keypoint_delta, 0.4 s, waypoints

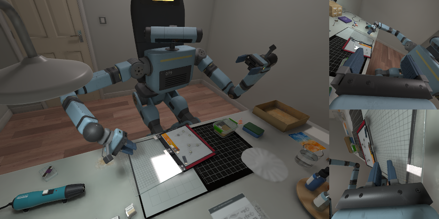R -134 519 459, 79 61 8, -56 77 -32, 17. L 430 246 797, -92 7 -37, -38 -34 86, 94. Camera 595, 1 56 83, 100 -2 0

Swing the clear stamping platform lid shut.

R445522472509483500513486502 L500500500
